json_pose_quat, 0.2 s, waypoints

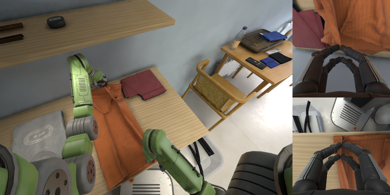R 233 -31 60, 0 0 -100, -45 89 0, 0, tips 18 -5 147, 18 10 147, -18 6 147, -18 -10 147. L 654 288 143, 35 -11 -93, -33 92 -23, 0, tips 18 4 147, 18 -11 147, -18 -5 146, -18 4 146. Base. Head 0 54. Camera 105 1 752, 58 0 -81, 0 -100 0
{"right": {"position": [0.233, -0.031, 0.060], "rotation": [0.002, -0.234, 0.972, -0.002], "gripper": 0.000, "thumb": [0.018, -0.005, 0.147], "index": [0.018, 0.010, 0.147], "middle": [-0.018, 0.006, 0.147], "ring": [-0.018, -0.010, 0.147]}, "left": {"position": [0.654, 0.288, 0.143], "rotation": [0.162, -0.184, 0.965, -0.090], "gripper": 0.000, "thumb": [0.018, 0.004, 0.147], "index": [0.018, -0.011, 0.147], "middle": [-0.018, -0.005, 0.146], "ring": [-0.018, 0.004, 0.146]}, "base": [0.000, 0.000, 0.000], "head": [-0.001, 0.950]}

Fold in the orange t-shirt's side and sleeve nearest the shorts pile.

{"right": {"position": [0.230, -0.024, 0.057], "rotation": [0.002, -0.234, 0.972, -0.001], "thumb": [0.018, 0.030, 0.121], "index": [0.018, -0.039, 0.107], "middle": [-0.018, -0.041, 0.106], "ring": [-0.018, 0.038, 0.108]}, "left": {"position": [0.642, 0.308, 0.133], "rotation": [0.158, -0.192, 0.962, -0.111], "thumb": [0.018, -0.032, 0.120], "index": [0.018, 0.038, 0.107], "middle": [-0.018, 0.040, 0.107], "ring": [-0.018, -0.041, 0.106]}}
